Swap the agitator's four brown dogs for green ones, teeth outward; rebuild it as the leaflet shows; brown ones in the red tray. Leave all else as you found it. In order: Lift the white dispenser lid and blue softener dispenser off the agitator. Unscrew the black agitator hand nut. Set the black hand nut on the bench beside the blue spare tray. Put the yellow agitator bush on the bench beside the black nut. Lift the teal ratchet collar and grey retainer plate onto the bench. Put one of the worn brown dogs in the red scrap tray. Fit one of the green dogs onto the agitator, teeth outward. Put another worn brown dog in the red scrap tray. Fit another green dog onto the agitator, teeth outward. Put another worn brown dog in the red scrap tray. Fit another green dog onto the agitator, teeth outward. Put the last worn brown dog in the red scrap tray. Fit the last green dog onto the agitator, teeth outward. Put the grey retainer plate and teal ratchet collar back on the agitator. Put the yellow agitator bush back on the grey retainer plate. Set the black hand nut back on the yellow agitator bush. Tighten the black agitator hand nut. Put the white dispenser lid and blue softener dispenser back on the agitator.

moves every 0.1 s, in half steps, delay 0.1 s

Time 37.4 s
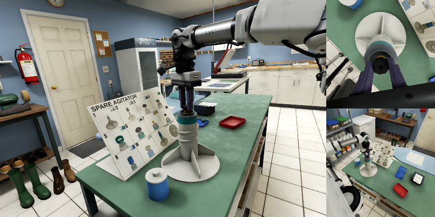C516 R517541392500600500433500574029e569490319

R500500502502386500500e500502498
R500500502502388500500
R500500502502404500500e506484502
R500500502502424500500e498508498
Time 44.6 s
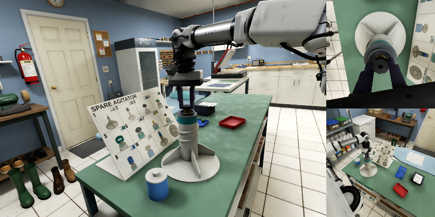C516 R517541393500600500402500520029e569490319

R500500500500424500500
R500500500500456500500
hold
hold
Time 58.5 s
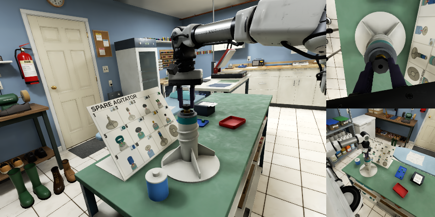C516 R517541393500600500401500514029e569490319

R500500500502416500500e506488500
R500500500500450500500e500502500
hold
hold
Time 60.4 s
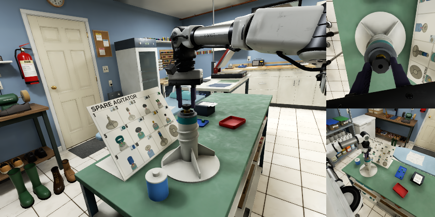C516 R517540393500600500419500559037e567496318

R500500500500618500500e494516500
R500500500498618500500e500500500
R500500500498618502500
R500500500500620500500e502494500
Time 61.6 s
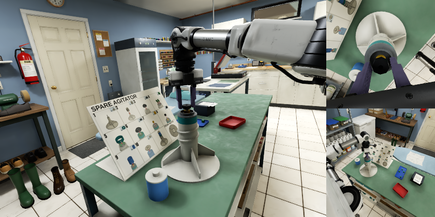C516 R517540393500600500600500495037e566499318

R500502500500578500488e498506500
R500500500498544500500
R502498498498516500500
R500500500
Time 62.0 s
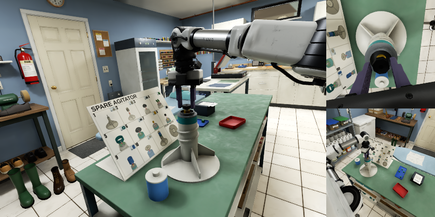C516 R517540393500600500587500450036e566499318

hold
hold
R500500500500496500495
R500500500500472500500
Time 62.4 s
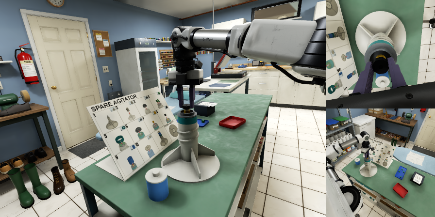C516 R517540393500600499587500451029e566499319

R500500500502444500500
R500500500502414500500
R500500500500394500500
R500500500500386500500
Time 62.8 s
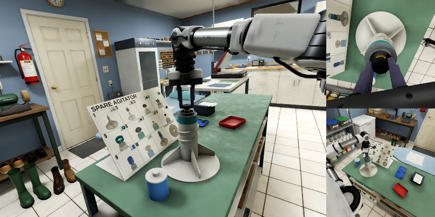C516 R517540393500600500600500505029e567495319

R500500500502384500500
R500500500502384500500
R500500500500384500500e506488500
R500500500500384500500
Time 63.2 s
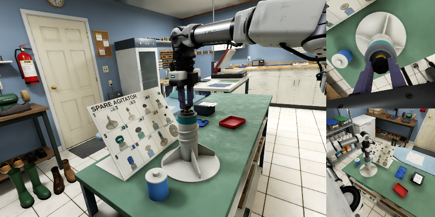C516 R517540393500600500563500577029e569490319

R500500500502382500500e500506496
R502500500500382502500e500502498
R502500502500384500500e498506498
R502500502502384500500e500500500
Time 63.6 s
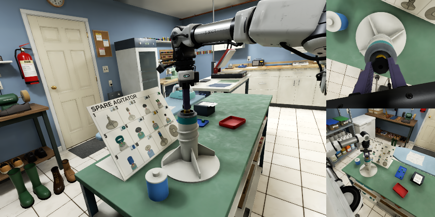C516 R517540392500600500484500599029e569490319

R502500502502384500500e502496500
R500500502502384500500e500502498
R500500502502386500500
R500500502502402500500e500502498
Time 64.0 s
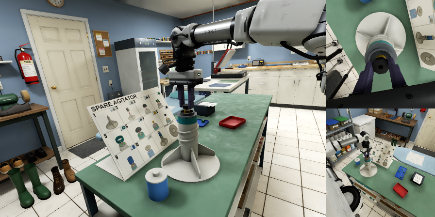C516 R517540392501600500417501555029e570489319

R500500502502420502500e496512498
R500500502502430502500
R500500502502432502500
R500498502502440500500
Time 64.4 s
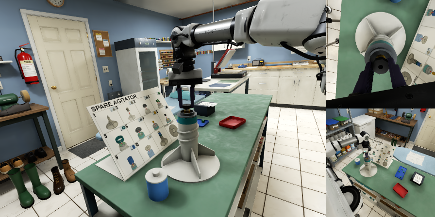C516 R517540392500600500400500504029e570488319

R500496502500450500500e500500500
R500496502500470500500
hold
hold
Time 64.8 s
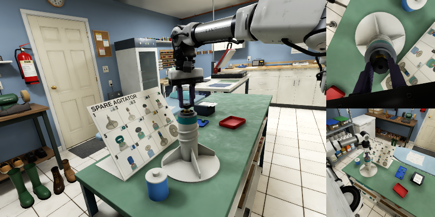C516 R517540392500600500402500480029e570488319

hold
R502482504
R503464508500502500500e500492506
R512458525500508500500e489500513
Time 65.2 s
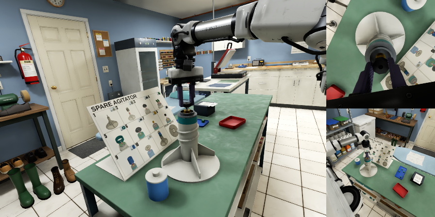C516 R517536393500600500402500481029e570487320

R521468542500514500500e483502521
R531488568500524500500e474502534
R544506591500530500500e461512547
R553514608500534500500e454514559
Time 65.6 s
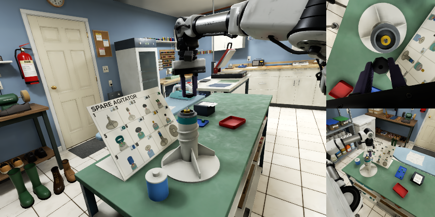C516 R524533407500600500400500496029e564488327

R555516612500536500500e455508569
R554516614500538500500e459504577
R554518614502538500500
R556520614502536500500
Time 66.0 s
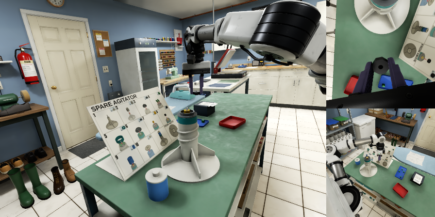C516 R535536430500600500403500523029e556490343

R555526610500536500500
R548546597500532500500
R537568581502526500500
R524594554502516500500
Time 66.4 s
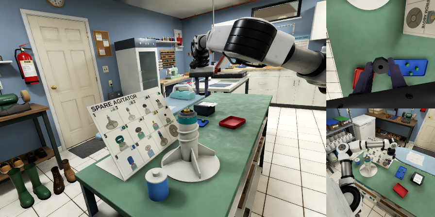C516 R545546450500600500410500544029e550493360

R514612531502508500500
R507624513502504500500
R502626504
R500626500500500500500
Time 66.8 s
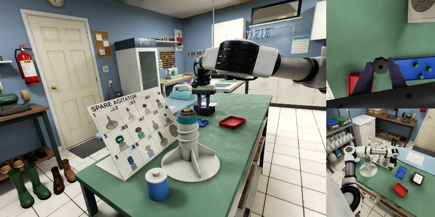C516 R547567454500600500412500548029e547500364

R500620500
R500604498
R500582500
R498558500
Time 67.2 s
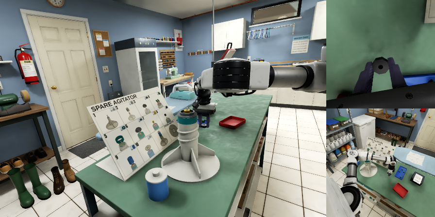C516 R547591454500600500412500548029e544512366

R500538500
R500518500
hold
hold
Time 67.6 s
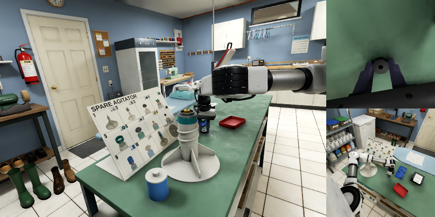C516 R547597454500600500412500548029e544516367

R500500500
hold
hold
hold
R500500500500500500511
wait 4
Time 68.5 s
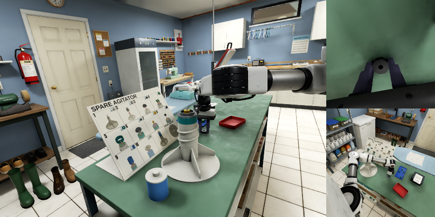C516 R547597455500600500412500548040e544516367

hold
R500494500
R500480498
R500456498
